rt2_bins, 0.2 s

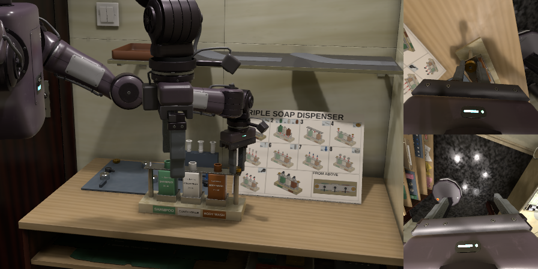R 390 -470 446, 0 0 -100, 0 -100 0, 110. L 659 284 151, -1 0 -100, -81 -59 1, 27. Base. Camera 306 -1300 721, 15 95 -28, 99 -15 1

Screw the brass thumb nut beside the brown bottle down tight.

0 128 128 128 128 128 128 0 128 128 128 127 126 52 212 128 128 128
